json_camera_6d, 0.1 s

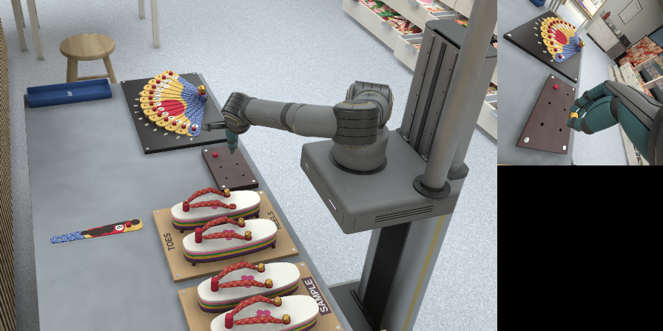R -43 -50 1525, -5 79 61, 3 -61 79, 10, tips 12 27 105, 20 48 106, 5 50 105. Base. Camera 984, 5 -80 -60
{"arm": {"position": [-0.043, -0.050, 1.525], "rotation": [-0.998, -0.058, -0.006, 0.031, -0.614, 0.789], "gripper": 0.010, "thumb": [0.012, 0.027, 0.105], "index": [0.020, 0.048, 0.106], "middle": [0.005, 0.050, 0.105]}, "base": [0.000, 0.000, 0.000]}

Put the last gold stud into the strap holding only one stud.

{"arm": {"position": [-0.041, -0.004, 1.463], "rotation": [-0.989, 0.039, -0.140, -0.134, -0.609, 0.782], "gripper": 0.000, "thumb": [0.013, 0.032, 0.104], "index": [0.020, 0.045, 0.105], "middle": [0.005, 0.050, 0.104]}, "base": [0.000, 0.000, 0.000]}
